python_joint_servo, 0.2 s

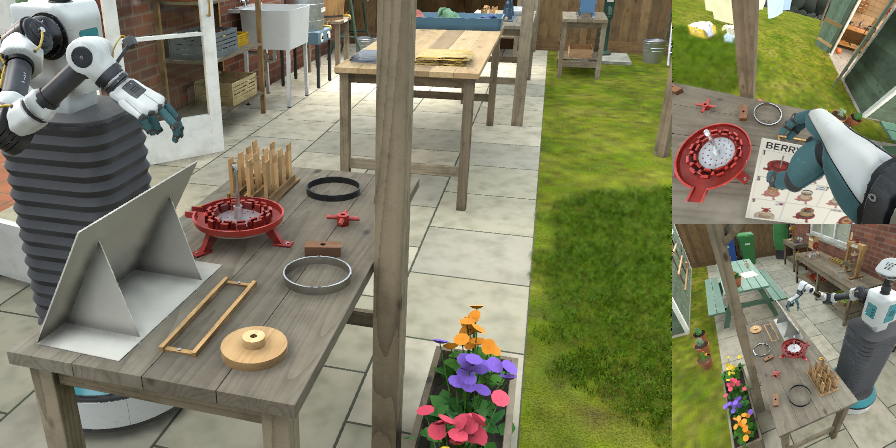R joints 31 54 107 59 -86 38, 525 -406 1098, 10 37 -93, 97 -25 0, 60, tips 15 9 124, 24 84 125, 6 84 125, -10 40 66, -21 39 59. Torso joints 360. Base. Camera 1305 -1703 1509, -26 88 -40, 96 28 -1
arm.servo_j([0.546, 0.934, 1.863, 1.038, -1.502, 0.664])
arm.gripper.move(0.060)
arm.move_thumb(0.015, 0.009, 0.124)
arm.move_index(0.024, 0.084, 0.125)
arm.move_middle(0.006, 0.084, 0.125)
arm.move_ring(-0.010, 0.040, 0.066)
arm.move_little(-0.021, 0.039, 0.059)
torso.move(0.360)
base.move(0.000, 0.000, 0.000)

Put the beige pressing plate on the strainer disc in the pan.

arm.servo_j([0.546, 0.933, 1.864, 1.038, -1.503, 0.665])
arm.move_index(0.024, 0.085, 0.125)
base.move(-0.005, -0.008, 0.013)
